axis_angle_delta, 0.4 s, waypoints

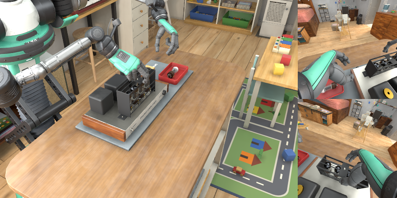R 513 159 188, -3 37 -93, 99 10 0, 65, tips 15 6 124, 24 86 126, 6 86 125, -10 41 58, -22 41 53. L 488 379 197, 7 -57 -82, -99 -12 0, 38, tips 15 -21 124, 24 -73 125, 6 -74 125, -10 -40 66, -21 -39 60. Base. Camera 1071 -517 738, -47 64 -60, 81 59 0

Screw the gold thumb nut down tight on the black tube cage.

right position: -1.7 -6.2 5.0; rotation: 0.88 0.23 0.42 5.8; gripper: 6.6; thumb: 0.0 0.1 0.0; index: 0.0 0.2 0.0; middle: 0.0 0.1 0.0; ring: 0.0 -0.1 0.5; little: 0.0 -0.1 0.5
left position: -1.3 -1.6 0.0; rotation: 0.99 0.14 0.00 4.4; gripper: 3.8; thumb: 0.0 0.0 0.0; index: 0.0 0.0 0.0; middle: 0.1 -0.1 0.0; ring: 0.1 0.0 0.0; little: 0.0 0.0 0.0
base: 0.0 0.0 0.0
